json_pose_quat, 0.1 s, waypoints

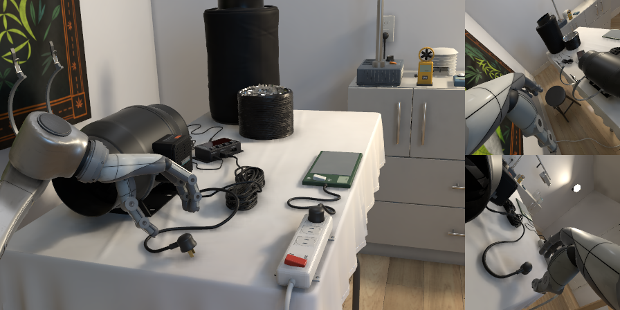R 568 -558 822, 13 -38 -91, 74 -58 35, 56, tips 13 15 134, 25 87 135, 7 87 135, -11 88 131. L 635 -42 1139, 0 0 -100, -100 0 0, 104, tips 9 10 133, 25 -112 135, 6 -113 135, -11 -113 131. Camera -156 -943 1184, 89 33 -31, 33 -94 -5
{"right": {"position": [0.568, -0.558, 0.822], "rotation": [0.205, 0.887, 0.412, -0.022], "gripper": 0.056, "thumb": [0.013, 0.015, 0.134], "index": [0.025, 0.087, 0.135], "middle": [0.007, 0.087, 0.135], "ring": [-0.011, 0.088, 0.131]}, "left": {"position": [0.635, -0.042, 1.139], "rotation": [0.000, 0.707, -0.707, -0.001], "gripper": 0.104, "thumb": [0.009, 0.010, 0.133], "index": [0.025, -0.112, 0.135], "middle": [0.006, -0.113, 0.135], "ring": [-0.011, -0.113, 0.131]}}

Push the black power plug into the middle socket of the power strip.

{"right": {"position": [0.574, -0.560, 0.812], "rotation": [0.203, 0.888, 0.411, -0.021], "index": [0.025, 0.086, 0.135], "middle": [0.007, 0.088, 0.135]}, "left": {"position": [0.635, -0.042, 1.140]}}
